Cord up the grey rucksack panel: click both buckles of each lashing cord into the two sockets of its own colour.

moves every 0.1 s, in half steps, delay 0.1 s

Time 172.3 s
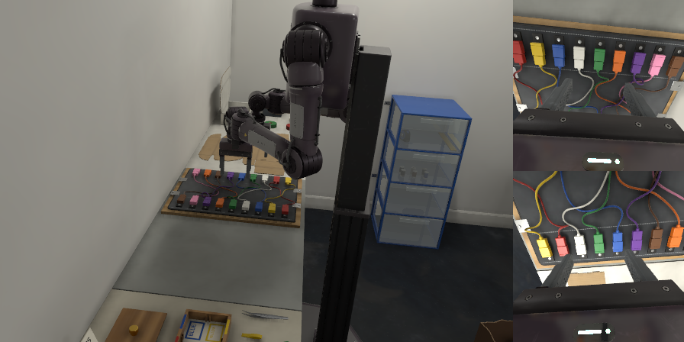C524 R506680681500600500400500510080e591620654 L490680631500600501400500509080e538630556

done
